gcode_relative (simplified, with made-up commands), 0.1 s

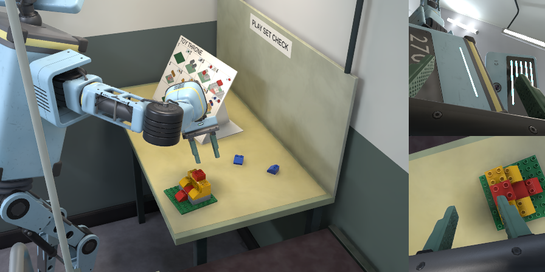R 322 -536 120, -18 -51 -84, -90 43 -7, 54. L 232 109 240, -4 -82 57, 63 42 65, 110. Base. Camera -590 -1353 987, 62 57 -54, 67 -74 0

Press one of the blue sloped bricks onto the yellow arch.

T1 G91 G1 X23.4 Y1.7 Z-2.7 A3.7 B-3.1 C-4.4 S54.2
